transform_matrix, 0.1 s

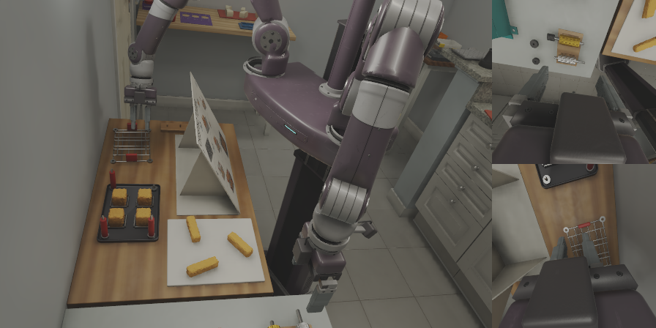R 399 -341 137, 14 29 -95, 90 -45 0, 32. L 344 404 227, -1 0 -100, -40 -92 1, 94. Base. Camera 753 642 822, -51 -61 -61, -83 54 15
right matrix: 0.421 0.896 0.144 0.399 0.847 -0.445 0.290 -0.341 0.324 0.000 -0.946 0.137; gripper: 0.032
left matrix: 0.915 -0.403 -0.007 0.344 -0.403 -0.915 -0.003 0.404 -0.006 0.006 -1.000 0.227; gripper: 0.094
base: 0.000 0.000 0.000

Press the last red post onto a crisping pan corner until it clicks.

right matrix: 0.436 0.888 0.148 0.360 0.840 -0.461 0.287 -0.374 0.324 -0.001 -0.946 0.136
